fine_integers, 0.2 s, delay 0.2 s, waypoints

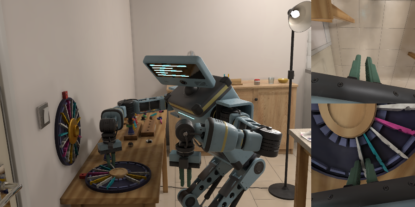R 600 -47 22, 0 0 -100, 100 3 0, 13. L 457 463 113, 1 -1 -100, -77 64 -1, 13. Base. Camera 990 1427 678, -39 -89 -23, -91 41 -5
59968,-4742,2244,21911,22506,1,1311,45654,46328,11300,-13287,28435,-151,1311,0,0,0

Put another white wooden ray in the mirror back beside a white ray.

59968,-4742,4244,21914,22513,15,2411,45725,46414,11316,-13402,28340,-192,1311,-13,-2,0
